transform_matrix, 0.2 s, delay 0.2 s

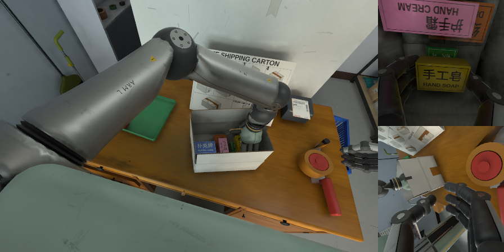R 460 -422 203, 16 75 -64, -13 -62 -77, 15, tips 0 -18 145, 23 15 146, 0 15 147, -23 15 146. L 481 -120 65, -1 0 -100, 95 30 -1, 75, tips 0 48 145, 23 -44 147, 0 -44 146, -23 -44 146. Base. Head 15 57. Camera 123 14 698, 52 15 -84, 26 -96 0
right matrix: 0.979 -0.129 0.160 0.460 -0.206 -0.625 0.753 -0.422 0.002 -0.770 -0.638 0.203; gripper: 0.015; thumb: 0.000 -0.018 0.145; index: 0.023 0.015 0.146; middle: 0.000 0.015 0.147; ring: -0.023 0.015 0.146
left matrix: -0.303 0.953 -0.012 0.481 0.953 0.303 0.001 -0.120 0.005 -0.011 -1.000 0.065; gripper: 0.075; thumb: 0.000 0.048 0.145; index: 0.023 -0.044 0.147; middle: 0.000 -0.044 0.146; ring: -0.023 -0.044 0.146
base: 0.000 0.000 0.000
head: 0.268 0.999

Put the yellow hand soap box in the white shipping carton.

right matrix: 0.979 -0.129 0.160 0.459 -0.206 -0.625 0.753 -0.422 0.003 -0.770 -0.638 0.203; thumb: 0.000 -0.017 0.145; index: 0.023 0.015 0.147
left matrix: -0.303 0.953 -0.010 0.481 0.953 0.303 0.001 -0.121 0.004 -0.010 -1.000 0.066; thumb: 0.000 0.049 0.145; index: 0.023 -0.045 0.147; middle: 0.000 -0.045 0.147; ring: -0.023 -0.046 0.146
head: 0.266 0.998
